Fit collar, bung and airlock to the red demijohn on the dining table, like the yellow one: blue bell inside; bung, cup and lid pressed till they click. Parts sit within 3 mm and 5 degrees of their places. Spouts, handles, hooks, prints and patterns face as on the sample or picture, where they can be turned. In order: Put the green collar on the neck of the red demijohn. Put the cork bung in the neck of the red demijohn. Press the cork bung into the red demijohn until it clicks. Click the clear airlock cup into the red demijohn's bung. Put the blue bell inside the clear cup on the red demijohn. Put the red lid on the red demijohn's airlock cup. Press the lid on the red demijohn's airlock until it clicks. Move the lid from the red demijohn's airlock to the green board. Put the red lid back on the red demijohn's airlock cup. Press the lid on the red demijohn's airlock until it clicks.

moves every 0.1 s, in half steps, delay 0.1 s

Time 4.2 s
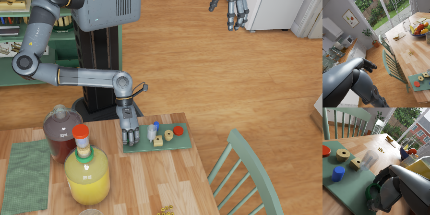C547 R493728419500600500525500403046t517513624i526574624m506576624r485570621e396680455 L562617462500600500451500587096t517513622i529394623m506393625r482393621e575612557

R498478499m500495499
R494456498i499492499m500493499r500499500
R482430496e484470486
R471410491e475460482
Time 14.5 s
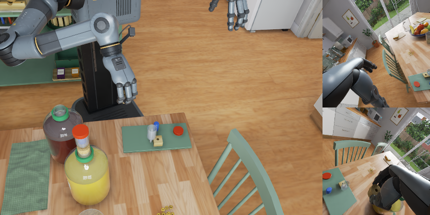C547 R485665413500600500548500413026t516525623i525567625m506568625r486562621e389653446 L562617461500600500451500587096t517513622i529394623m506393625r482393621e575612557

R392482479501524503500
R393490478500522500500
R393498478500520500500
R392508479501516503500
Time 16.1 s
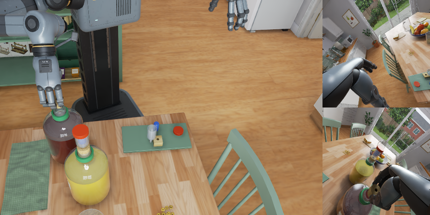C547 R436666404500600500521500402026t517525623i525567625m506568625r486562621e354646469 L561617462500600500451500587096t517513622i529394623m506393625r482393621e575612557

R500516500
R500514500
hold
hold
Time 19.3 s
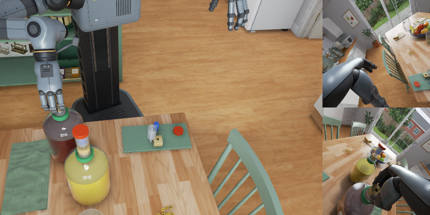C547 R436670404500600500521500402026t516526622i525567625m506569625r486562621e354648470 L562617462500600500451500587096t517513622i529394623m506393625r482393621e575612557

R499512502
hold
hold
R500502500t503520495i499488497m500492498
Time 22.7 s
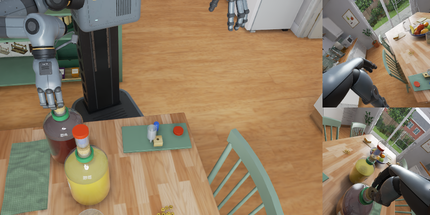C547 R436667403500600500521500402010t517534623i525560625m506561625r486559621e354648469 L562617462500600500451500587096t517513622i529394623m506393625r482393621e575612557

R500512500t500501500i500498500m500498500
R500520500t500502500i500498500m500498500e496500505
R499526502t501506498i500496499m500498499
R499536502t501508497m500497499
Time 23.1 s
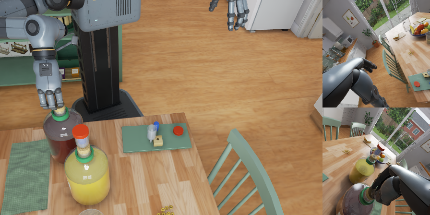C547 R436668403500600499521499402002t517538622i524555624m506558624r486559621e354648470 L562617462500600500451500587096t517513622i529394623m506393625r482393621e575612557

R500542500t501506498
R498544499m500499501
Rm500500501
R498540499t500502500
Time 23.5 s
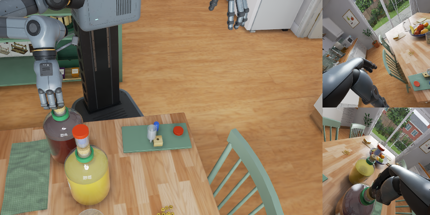C547 R436669403501600497521497402000t517542621i524554623m506555623r486559621e353648470 L562617463500600500451501587096t517513622i529394623m506393625r482393621e575612557

R498528499i500499500
R498514499t500501500
R498500499
R500490500
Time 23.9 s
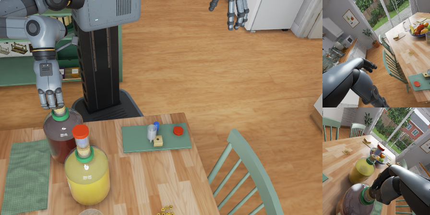C547 R436669403500600499521499402000t517542621i524554623m506555623r486559621e354648470 L562617462500600500451500587096t517513622i529394623m506393625r482393621e575612557

R500488500t499494503i500504502m500503502
Rm500503501
Rt500495502
Ri500501500
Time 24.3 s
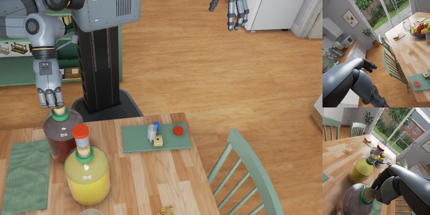C547 R436667403500600500521500402003t516538623i524557625m506557625r486559621e354647469 L562617462500600500451500587096t517513622i529394623m506393625r482393621e575612557

R500496500t500497500i500502500m500502500r500501500
R506482502t500492500i501508500m500507500r499507500
R516466504t500487500i501513500m500512500r499509500
R542460507t500484500i502516500m500512500r499514500
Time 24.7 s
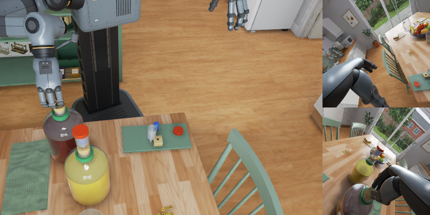C547 R437666403500600500521500402011t517533624i525560625m506561624r486561621e355646469 L561617461500600500451500587096t517513622i529394623m506393625r482393621e575612557

R571462511t500484500i501516500m500514500r499516500
R591482514m500512500r499511500
R598506517500502500500m500508500r499507500
R598524517
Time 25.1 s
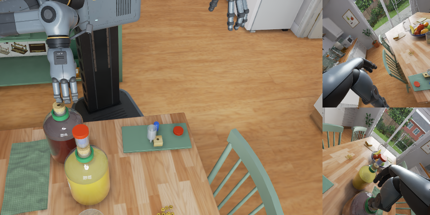C547 R450659406499600500521501402047t517515624i526579625m506578624r485578621e364644459 L562617462501600500451500587096t517513622i529394623m506393625r482393621e575612557

R592536517
R587548517
R584554516499502497500
R582560515
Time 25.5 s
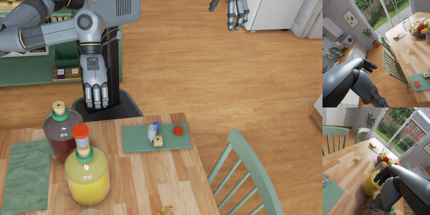C547 R471666409499600500520501402051t517513624i527581625m506581624r484581621e381651448 L562617462501600500451500587096t517513622i529394623m506393625r482393621e575612557

R580564515
R576566513500502500500
R574570512
R572572514e558526498
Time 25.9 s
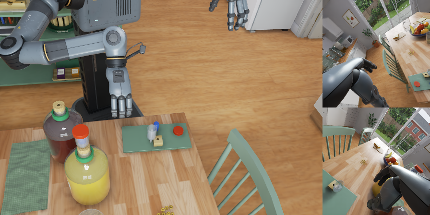C547 R488680412499600500518500402051t517513624i527581625m506581624r484581621e396658445 L562617462501600500451500587096t517513622i529394623m506393625r482393621e575612557

R570574513499502497500
R566572512
R564572513
R552562511
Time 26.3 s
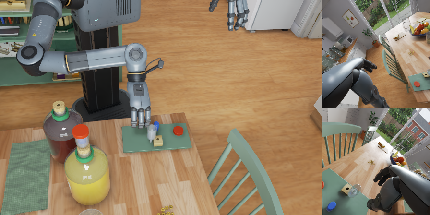C547 R504696415500600500517500401051t517513624i527581625m506581624r484581621e409665445 L562617462501600500451500587096t517513622i529394623m506393625r482393621e575612557

R538546508
R520524503
hold
hold
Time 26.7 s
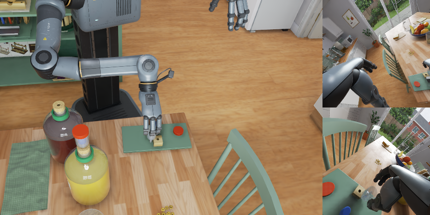C547 R513706416500600500517500401051t517513624i527581625m506581624r484581621e417669447 L562617462500600500451500587096t517513622i529394623m506393625r482393621e575612557

hold
hold
hold
R501508498t500507500i500495500m500495500r500495500
R501516498
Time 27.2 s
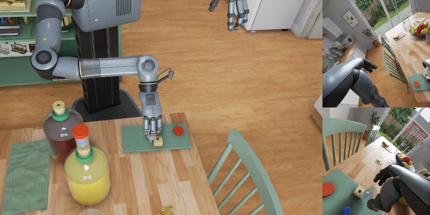C547 R513706416500600500517500401051t517513624i527581625m506581624r484581621e417669447 L562617462500600500451500587096t517513622i529394623m506393625r482393621e575612557

R501528498t500506500i500495500m500495500r500495500
R501534498t500505500i500495500m500495500r500495500e499506502
R500532500t500504500i500495500m500495500r500495500
R500524500t500504500i500495500m500495500r500495500
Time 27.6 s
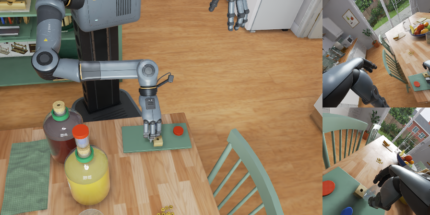C547 R513712416500600500517500401038t517521624i526575625m506575624r485575621e417670448 L562617462500600500451500587096t517513622i529394623m506393625r482393621e575612557

R500514500t500504500i500495500m500495500r500495500
Rt500500499i500495500m500500501r500495500
Rt500506499i500497500m500499500r500495500
Rt501518496i499493498m500496499
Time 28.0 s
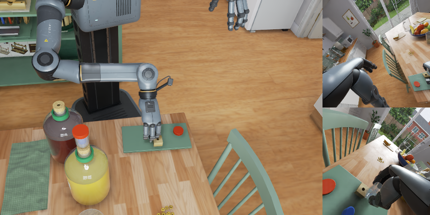C547 R513715416500600500517500401031t517522624i526570625m506570625r486568621e417671448 L562617462500600500451500587096t517513622i529394623m506393625r482393621e575612557

Rt503526492i499488496m500493497
R499502502t503527492i499486496m500492497
R499498502t504526491i499484495m500491496
R498480499m500490497
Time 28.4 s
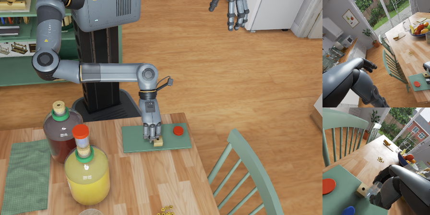C547 R513715416500600500517500401028t516526623i526570625m506571625r486565621e417671448 L562617462500600500451500587096t517513622i529394623m506393625r482393621e575612557

R494454498
R480426497
R462408494e469464484
R448404491e457460484
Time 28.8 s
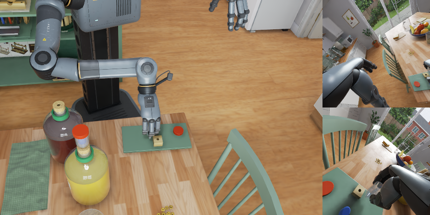C547 R511706416500600500517500401028t516527623i526570625m506571625r486565621e415669447 L562617462500600500451500587096t517513622i529394623m506393625r482393621e575612557

R438408490
R432414488502498501500
R428416488
R421420488499498502500
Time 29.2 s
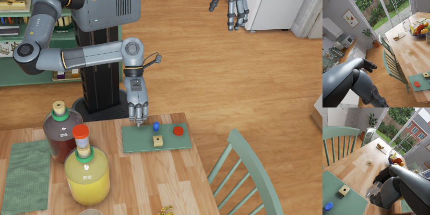C547 R498686414501600500517500402028t516527623i526570625m506571625r486565621e404661444 L562617462500600500451500587096t517513622i529394623m506393625r482393621e575612557

R419424487499498502500
R418426487e433460509
R414430485
R411432486500498500500
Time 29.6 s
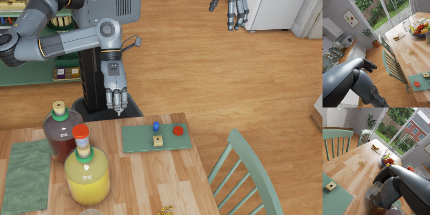C547 R481669411500600500519500402028t516527623i526570625m506571625r486565621e390654446 L562617462500600500451500587096t517513622i529394623m506393625r482393621e575612557

R409438486
R406442484
R404448484501498503500
R401460485
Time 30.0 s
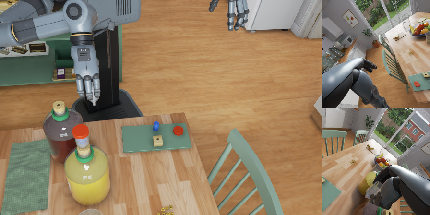C547 R461655408501600499520499402028t516527623i526570625m506571625r486565621e374646452 L562617462500600500451500587096t517513622i529394623m506393625r482393621e575612557

R401472485t505524492m500490496
R419492487500500500500
R443506492
R472508496
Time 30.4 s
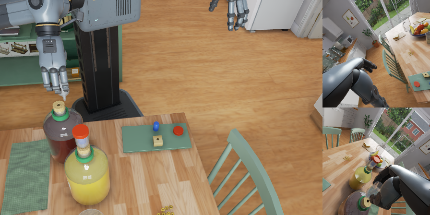C547 R440650405501600500521500402028t517526623i526570625m506571624r486565621e359641463 L561617462500600500451500587096t517513622i529394623m506393625r482393621e575612557

hold
hold
hold
R497504501497500497500
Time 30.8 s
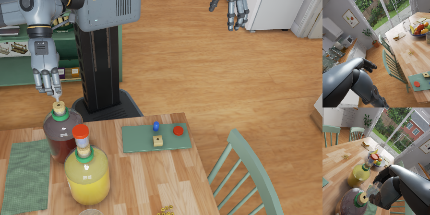C547 R437651404500600500521500402028t517526623i526570625m506571624r486565621e357642466 L562617461500600500451500587096t517513622i529394623m506393625r482393621e575612557

R497510503496500494500
R497514503498500495500
R500514500499500497500
R500516500
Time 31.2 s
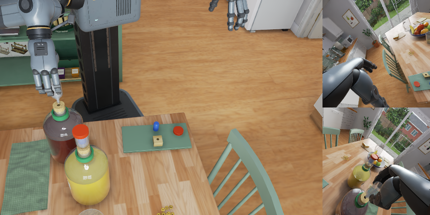C547 R436652405503600498521497402028t517526623i526570625m506571624r486565621e356645467 L561617462500600500451500587096t517513622i529394623m506393625r482393621e575612557

R500514500
R500508500
hold
hold
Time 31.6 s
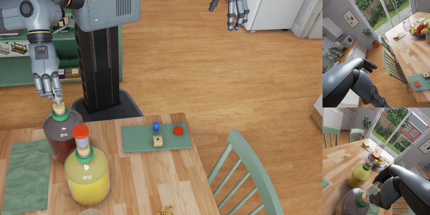C547 R436655404504600498521497402028t517526623i526570625m506571624r486565621e355646468 L562617462500600500451500587096t517513622i529394623m506393625r482393621e575612557

hold
R500512500
R499526502
R499530502
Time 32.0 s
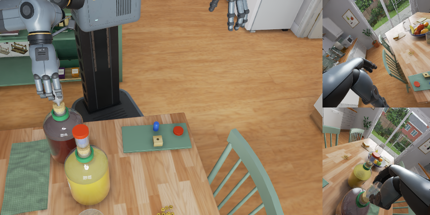C547 R436657404503600497521497402028t517526623i526570625m506571624r486565621e355647468 L562617462500600500451500587096t517513622i529394623m506393625r482393621e575612557

R500526500
R501526503
R502532501e495506507
R501534498t503526491m500492498e495504507
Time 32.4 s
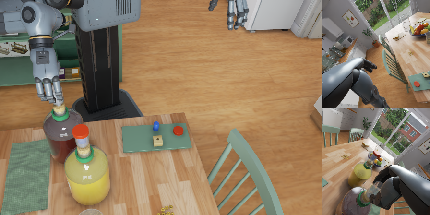C547 R436660405504600496521495402027t517527623i526570624m506571623r486565621e354649469 L561617462500600500451500587096t517513622i529394623m506393625r482393621e575612557

R501536498
hold
R499536497
hold
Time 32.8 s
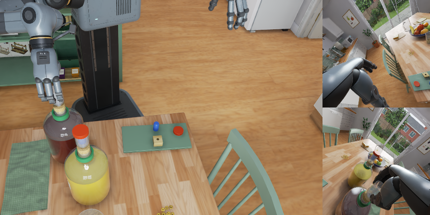C547 R436660405504600495520494402027t516527622i526571624m506572624r486565621e354648470 L561617462501600500451500587096t517513622i529394623m506393625r482393621e575612557

hold
R501520498
R501508498
R501500498
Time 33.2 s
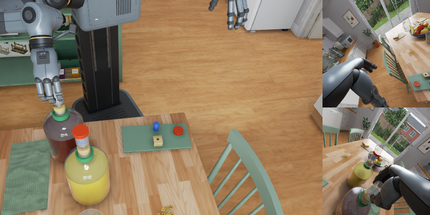C547 R436660405504600496520495402028t516527622i526571624m506572624r486565621e354648470 L562617462500600500451500587096t517513622i529394623m506393625r482393621e575612557

R501494498
R500494500
hold
hold
R502498501t502513497i499492499m500495499
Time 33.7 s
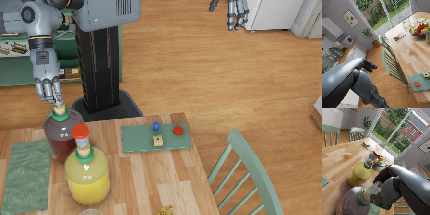C547 R436659404503600498521497402028t516527623i526571624m506572624r486565621e354648469 L562617461500600500451500587096t517513622i529394623m506393625r482393621e575612557

Rt499500500i500499500m500499500
R502500501t500499500i500501500m500501500r500501500
R500496500t500499500i500502500m500502500r500502500
R499478502t500499500i500502500m500502500r500503500
R501456503t500498500i500503500m500503500r500504500
R511440504t501493500i500504500m500504500r499509500
